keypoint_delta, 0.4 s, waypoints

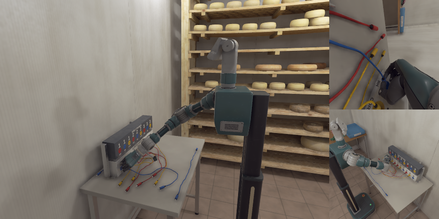R -275 698 1097, -67 70 23, -32 0 -95, 2, tips 18 34 107, 18 57 108, 7 45 65, -10 43 58, -22 41 52. Base. Camera 733, -1 27 96, 100 2 0

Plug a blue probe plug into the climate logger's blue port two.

R495499502499499497502499505t502520488i504480486m500500498r500501498l500501499 B500500500
